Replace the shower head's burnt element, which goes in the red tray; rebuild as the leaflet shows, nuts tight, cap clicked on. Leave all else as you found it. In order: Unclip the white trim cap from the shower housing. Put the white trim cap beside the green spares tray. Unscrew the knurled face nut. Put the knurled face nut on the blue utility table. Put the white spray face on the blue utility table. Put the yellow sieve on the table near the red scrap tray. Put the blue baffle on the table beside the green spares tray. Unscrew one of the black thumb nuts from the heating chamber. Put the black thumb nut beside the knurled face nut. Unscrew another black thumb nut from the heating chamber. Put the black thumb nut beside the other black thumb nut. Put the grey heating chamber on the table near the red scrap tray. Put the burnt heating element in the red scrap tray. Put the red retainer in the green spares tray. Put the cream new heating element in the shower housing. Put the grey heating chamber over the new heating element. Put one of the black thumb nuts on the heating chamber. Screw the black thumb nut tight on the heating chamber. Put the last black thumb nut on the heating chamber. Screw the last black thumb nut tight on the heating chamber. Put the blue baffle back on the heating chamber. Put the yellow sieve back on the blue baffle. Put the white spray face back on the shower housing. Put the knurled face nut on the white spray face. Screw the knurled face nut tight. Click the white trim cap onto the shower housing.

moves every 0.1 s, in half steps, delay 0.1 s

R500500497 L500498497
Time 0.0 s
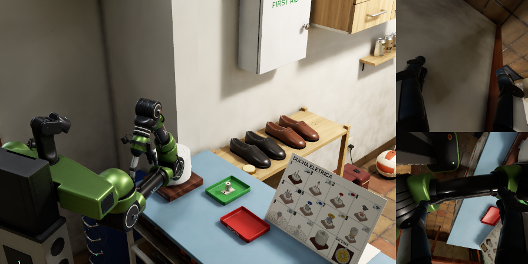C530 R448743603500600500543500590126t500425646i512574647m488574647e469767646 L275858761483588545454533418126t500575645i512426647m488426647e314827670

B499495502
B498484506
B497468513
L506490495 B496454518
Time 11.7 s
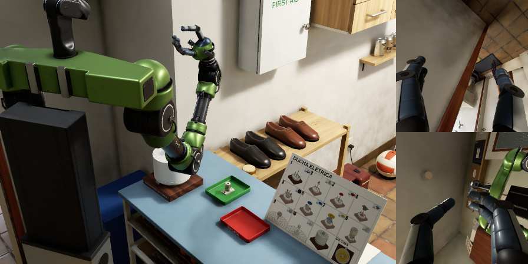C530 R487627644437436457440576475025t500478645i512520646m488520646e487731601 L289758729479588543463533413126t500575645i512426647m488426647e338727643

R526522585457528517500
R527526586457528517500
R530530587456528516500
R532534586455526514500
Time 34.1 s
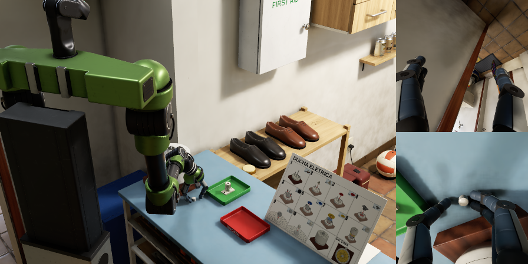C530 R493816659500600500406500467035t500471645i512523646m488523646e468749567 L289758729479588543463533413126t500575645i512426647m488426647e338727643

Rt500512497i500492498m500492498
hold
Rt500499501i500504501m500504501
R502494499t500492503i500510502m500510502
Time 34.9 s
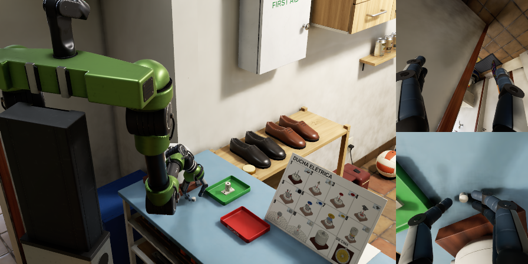C530 R494812659500600500406500467036t500473646i512526647m488526647e468749567 L289758729479588543463533413126t500575645i512426647m488426647e338727643

R487362513500502500500
R484356519
R478354525500504500500
R475354527
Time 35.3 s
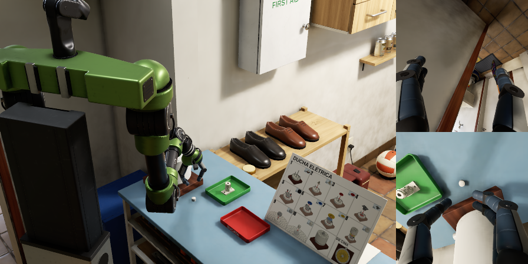C530 R492791661500600501405500468038t500472646i512527647m488527647e468749569 L289758729479588543463533413126t500575645i512426647m488426647e338727643

R466358537500504500500
R458366547498504501500
R445388567498504501500
R431412582498504501500
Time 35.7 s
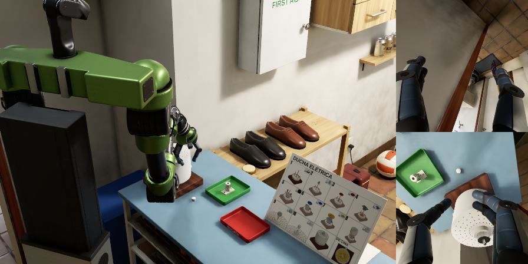C530 R486770668500600501405500470038t500472646i512527647m488527647e467746579 L289758729479588543463533413126t500575645i512426647m488426647e338727643

R423444592500504500500
R422468595500504500500
R431486582
R446494564
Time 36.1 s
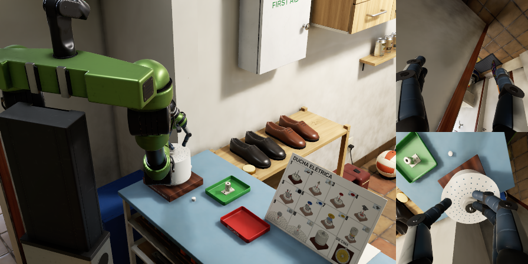C530 R475761682500600500404500472038t500472646i512527647m488527647e463738595 L289758729479588543463533413126t500575645i512426647m488426647e338727643

R466496540
hold
R494498506
hold
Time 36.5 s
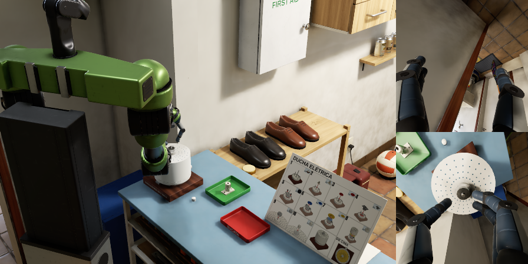C530 R469760689500600500404500472038t500472646i512527647m488527647e460733603 L289758729479588543463533413126t500575645i512426647m488426647e338727643

hold
hold
R501502497500514500500
R502506496500530500500
R502510496500542500500
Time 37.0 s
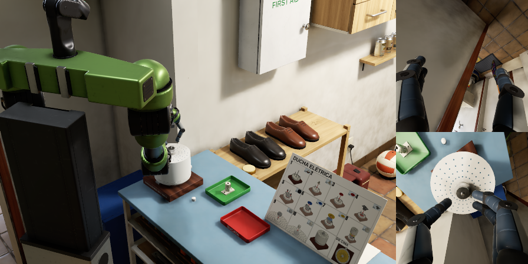C530 R469761690500600500404500473038t500472646i512527647m488527647e460733603 L289758729479588543463533413126t500575645i512426647m488426647e338727643

R501512497500546500500
R501512497500548500500
R500514496500546500500
R501522494500534500500
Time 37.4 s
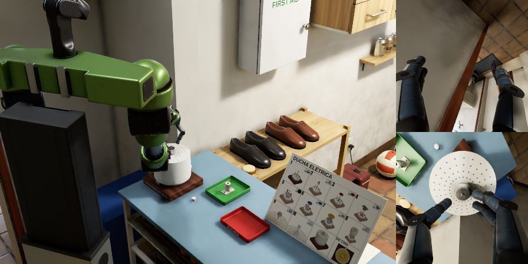C530 R469763690500600500400500496038t500472646i512527647m488527647e460731606 L289758729479588543463533413126t500575645i512426647m488426647e338727643

R502528496
R502530496
R501526497
R501520497
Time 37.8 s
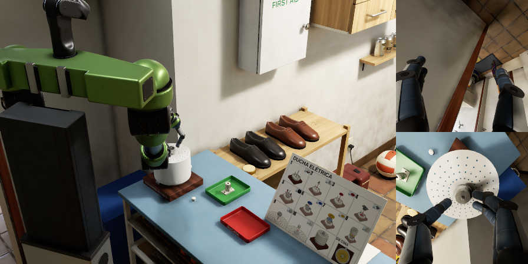C530 R469767689500600500401500511038t500472646i512527647m488527647e460730607 L289758729479588543463533413126t500575645i512426647m488426647e338727643

R501514497
hold
hold
hold
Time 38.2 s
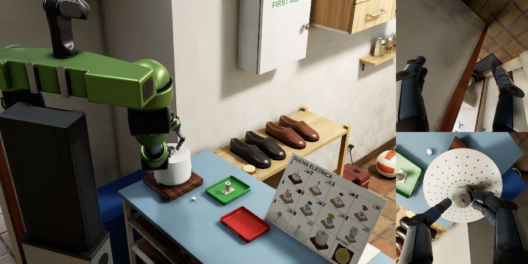C530 R469770689500600500401500511038t500472646i512527647m488527647e460730607 L289758729479588543463533413126t500575645i512426647m488426647e338727643

Rt500504500i500496500m500495500
Rt500505500i500495500
Rt500505500i500495500m500495500
Rt500505500i500495500m500494500
Rt500502500i500498500m500498500
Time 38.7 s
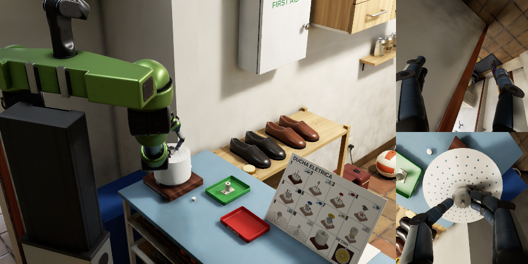C530 R469770689500600500401500511030t500476646i512523647m488523647e460730606 L289758729479588543463533413126t500575645i512426647m488426647e338727643

Rt500505499i500497499m500496499
Rt500510496i500493497m500493497
Rt500516494i500489496m500488496
R501498497501498502500
R501498497501480502500i500489497m500488496
R501498497500454500500
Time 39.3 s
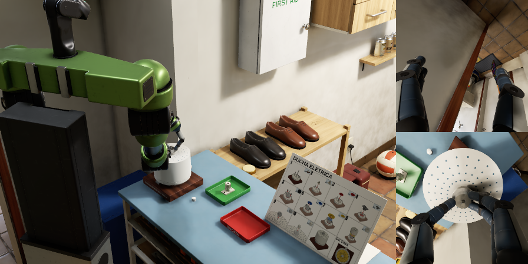C530 R469770689500600500401500511023t500480645i512519646m488519646e460730606 L289758729479588543463533413126t500575645i512426647m488426647e338727643

R501498497500416500500
R499498498500384500500
R499498498502362499500
R501498497502352499500
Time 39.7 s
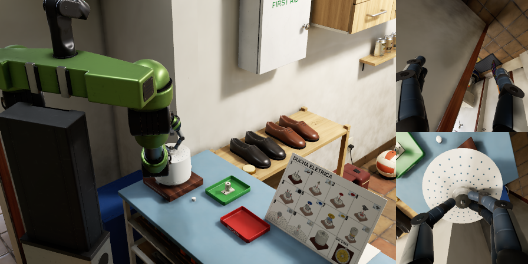C530 R469770690499600499406499467022t500479645i512519646m488519646e461734601 L289758729479588543463533413126t500575645i512426647m488426647e338727643

R501498497503350501500
R501498497504358500500t500511496i500492498m500492497
Rt500504499i500498499m500497499
R501498497504466500500t500499500i500501500m500501500
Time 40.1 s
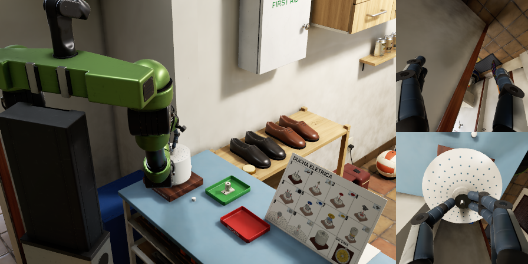C530 R468770690500600499456499410023t500479645i512519646m488519646e464740593 L289758729479588543463533413126t500575645i512426647m488426647e338727643

R502498496503540501500t500498500i500502500m500502500
R502498496500594500500t500497500i500503500m500503500
R502498496500630500500t500497500i500504500m500503500
R502498499500644500500i500503500
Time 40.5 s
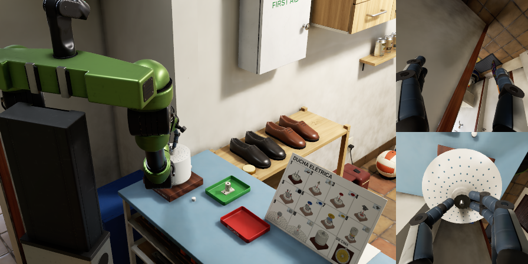C530 R468770689499600500441499419028t500476645i512521646m488522646e464740592 L289758729479588543463533413126t500575645i512426647m488426647e338727643

R502498499502650499500i500502500m500503500
R503496498501646497500t500503500i500497500m500496500
R503496498501618497500t500504500
R503496498499576498500
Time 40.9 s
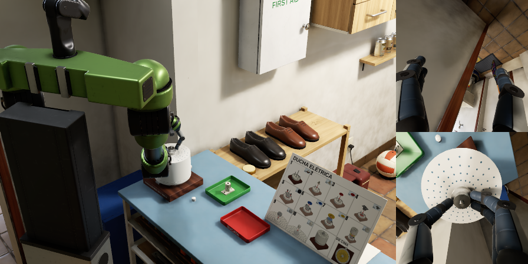C530 R468770689499600500401499485030t500476645i512523646m488522646e461735601 L289758729479588543463533413126t500575645i512426647m488426647e338727643

R502496496499522498500t500504500i500496500m500497500
R502496496500474500500i500498500
R502498496500424500500t500508497i500494498m500494498
R501498497500388500500t500513494i500489496m500490496
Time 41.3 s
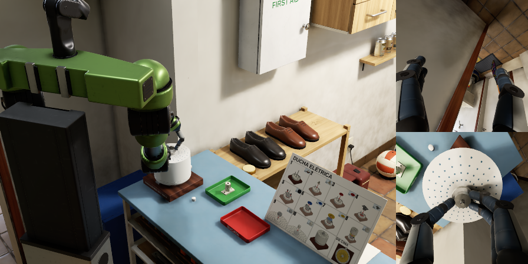C530 R469770690500600500400500498025t500479645i512521647m488519647e460732605 L289758729479588543463533413126t500575645i512426647m488426647e338727643

R501498497500364500500t500514494i500488496m500489496
R501498497502352499500t500514495i500488497m500488497
R501496497502348499500i500489497m500489497
R501496497504354500500
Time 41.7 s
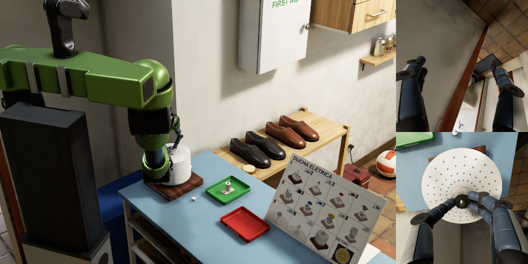C530 R468770690499600499426498433021t500480644i512519646m488518646e462737597 L289758729479588543463533413126t500575645i512426647m488426647e338727643

R502496499504392500500
hold
hold
hold
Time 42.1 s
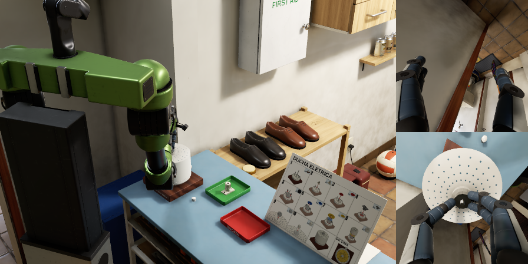C530 R468770690500600499472499404021t500480644i512519646m488518646e465741591 L289758729479588543463533413126t500575645i512426647m488426647e338727643

hold
hold
R502498499502510499500t500511496i500492497m500492497
R503498498502528499500t500504499i500497499m500497499
R502498496500566500500t500499500i500501500m500501500
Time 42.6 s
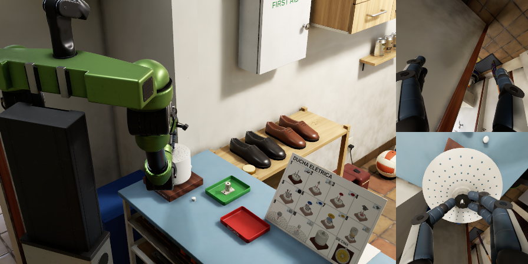C530 R468770690500600500473500404021t500480644i512519646m488518646e465741590 L289758729479588543463533413126t500575645i512426647m488426647e338727643

R502498496500604500500t500497500i500502500m500502500
R502498496500632500500t500497500i500503500m500503500
R501498497502646499500t500497500i500504500m500503500
R502498496502650499500t500498500i500503500
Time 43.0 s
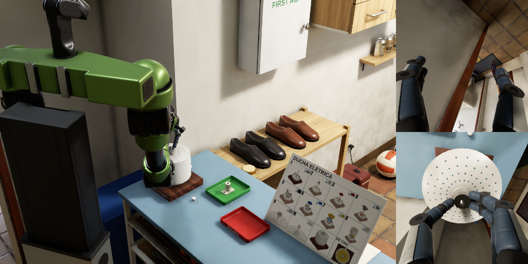C530 R469770690499600499434499425027t500477645i512521646m488520646e463739594 L289758729479588543463533413126t500575645i512426647m488426647e338727643

R502496496501646497500t500502501i500496500m500497500
R503496498499616498500t500503501i500496500m500496500
R503496498499576498500i500496500
R502498499499522498500t500501500i500501500m500499500
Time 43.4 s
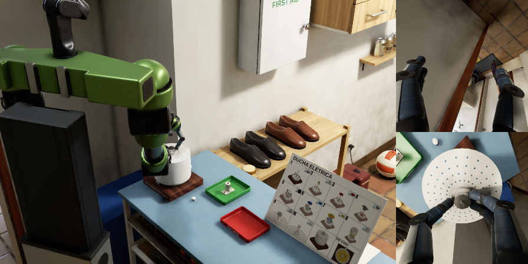C530 R469770689499600500400499492027t500477645i512521646m488520647e460733603 L289758729479588543463533413126t500575645i512426647m488426647e338727643

R501498497499474498500t500506498i500496499m500495499
R501498497500424500500t500512495i500491497m500490496
R501498497500388500500t500516494i500487496m500487496
R501498497500364500500m500489496
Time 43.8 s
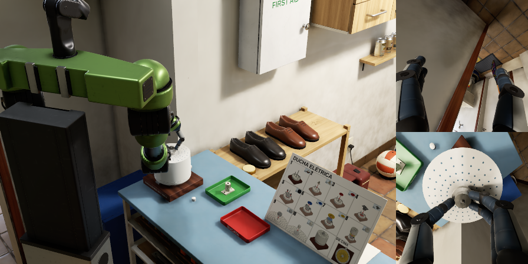C530 R469770690500600500400500492024t500479645i512520646m488519646e460733604 L289758729479588543463533413126t500575645i512426647m488426647e338727643

R501498497502352499500i500488496m500489496
R501496497503348501500
R501496497504356500500t500511496i500491497m500492497
R502496496504404500500t500504499i500497499m500497499
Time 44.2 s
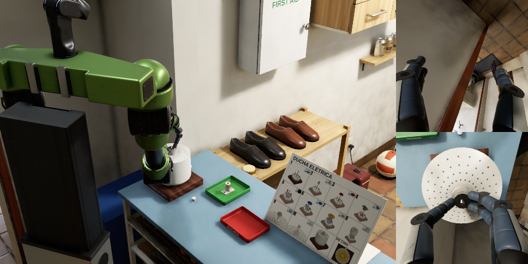C530 R468770690499600498433498426022t500479645i512519646m488517646e463739594 L289758729479588543463533413126t500575645i512426647m488426647e338727643

R503496498504466500500t500499500i500501500m500501500
R503498498503538501500t500498500i500502500m500502500
R503498498501594502500t500497500i500503500m500503500
R502498496500628500500t500497500i500504500m500503500
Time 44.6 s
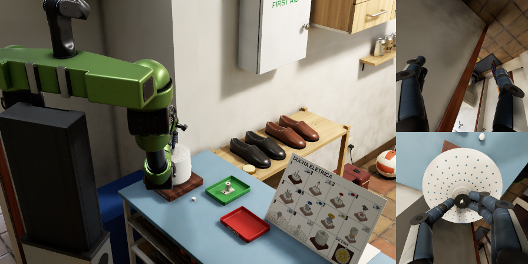C530 R468770690500600500460500408026t500477645i512521646m488520646e464741591 L289758729479588543463533413126t500575645i512426647m488426647e338727643

R503498498502644499500i500503500
R503498498501650497500t500499500
R503496498501646497500t500503500i500496500m500496500
R502496496501618497500t500504500
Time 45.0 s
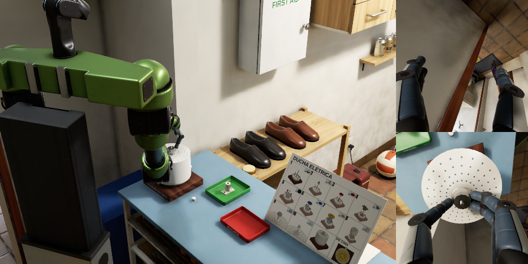C530 R469770689499600500410499457032t500475645i512524646m488522646e461736598 L289758729479588543463533413126t500575645i512426647m488426647e338727643

R502496496501576497500
R502496496499522498500t500504500i500497500m500501500
R503496498499474498500t500502499m500497499
R502498499500424500500t500507497i500494498m500493498
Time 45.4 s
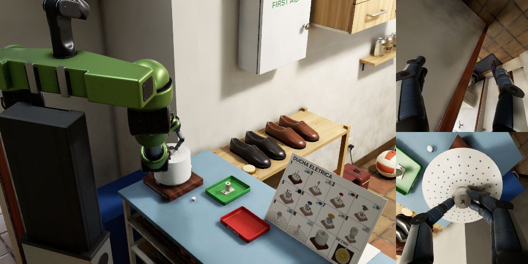C530 R469770689500600501400500506025t500478645i512520646m488520647e460731605 L289758729479588543463533413126t500575645i512426647m488426647e338727643

R501498497500386500500t500509497i500492497m500490497
R501498497500362500500t500509497i500491497
R501498497502352499500
R501498497502350499500t500511496i500492497m500491497
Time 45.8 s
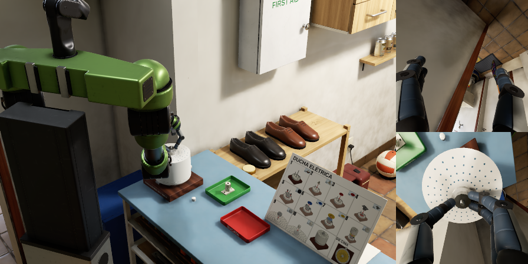C530 R469770690499600499409499458022t500479644i512519646m488519646e461736599 L289758729479588543463533413126t500575645i512426647m488426647e338727643

R502496499504358500500t500509497i500494498m500493498
Rt500503499i500498499m500498499
R503498498504466500500t500499500i500501500m500501500
R502498496503540501500t500497500i500502500m500502500
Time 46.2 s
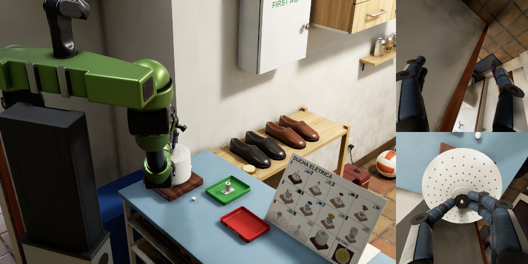C530 R468770690500600499462499408022t500480644i512519646m488519646e465741591 L289758729479588543463533413126t500575645i512426647m488426647e338727643

R502498496501594502500t500496500i500503500m500503500
R502498496500630500500i500503500m500503500
R502498499500644500500t500498500
R502498499499650498500
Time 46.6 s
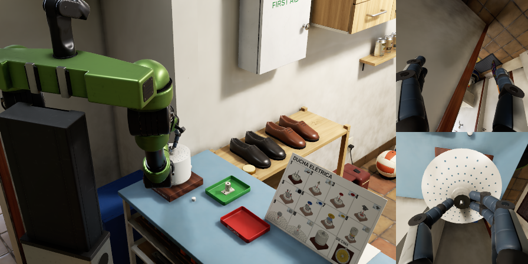C530 R468770689499600500434499425029t500476644i512522646m488522646e463739594 L289758729479588543463533413126t500575645i512426647m488426647e338727643

R503496498501646497500t500502501i500497501m500496500
R503496498501616497500
R502496496501576497500t500503501i500496500
R502496496499522498500t500504500i500497500
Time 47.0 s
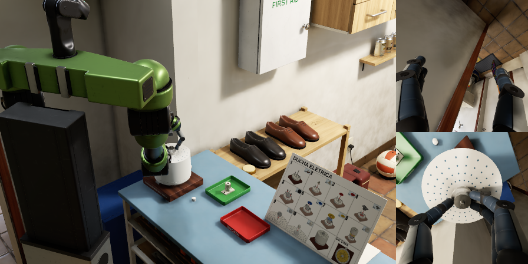C530 R469770690499600500400499492028t500476645i512521647m488520646e460733603 L289758729479588543463533413126t500575645i512426647m488426647e338727643

R502496496500474500500t500502499
R501498497500424500500t500508497i500493498m500493498
R501498497500388500500t500513495i500488496m500488496
R501498497500364500500t500514495i500487495m500488496
